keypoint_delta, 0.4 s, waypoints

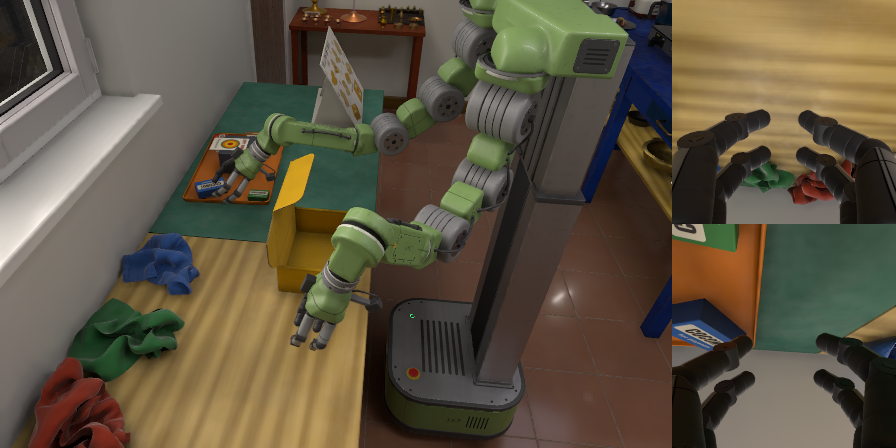R -310 807 1170, -71 70 -13, 18 0 -98, 54, tips 18 -34 147, 18 36 147, -18 35 147, -18 -36 147. L -39 717 587, -35 93 4, -11 0 -99, 23, tips 19 20 147, 18 -20 146, -18 -20 147, -18 20 146. Base. Camera 877, 1 62 78, 100 -2 0

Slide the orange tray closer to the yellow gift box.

R510495511506505508505506499t500499500i500500500m500500500r500500500 L500501499499499497500499505t500500500i500500500m500500500r500500500
